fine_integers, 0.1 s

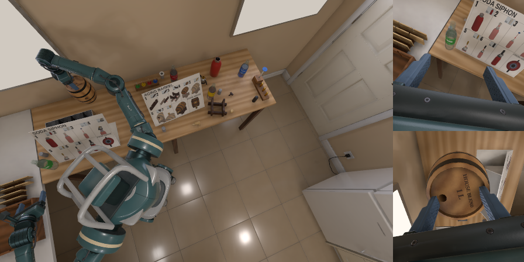R 566 -395 430, -1 -2 -100, -79 62 0, 69. L 452 210 379, 62 -44 -65, -58 -82 0, 91. Base. Camera -199 -84 1380, 4 -30 -95, -94 -34 7
56579,-39479,42962,13701,-28063,130,6891,45176,20992,37883,25161,-7938,11656,9052,0,0,0

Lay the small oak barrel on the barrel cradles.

53265,-36862,46696,13728,-28090,77,7369,45116,21028,37941,25157,-7938,11678,9052,-11,-6,0
